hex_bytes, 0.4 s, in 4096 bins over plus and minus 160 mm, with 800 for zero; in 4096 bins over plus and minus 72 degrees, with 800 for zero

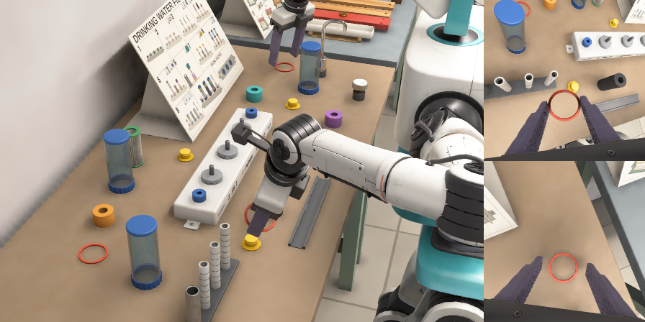R 125 912 1893, -14 98 16, 75 0 66, 79. L 36 786 990, -19 88 43, 35 -35 87, 58. Base. Camera 1807, 0 56 83, 100 0 0

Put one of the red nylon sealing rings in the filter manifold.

80080080080080080061F88E9268BE8217D583195F800800800
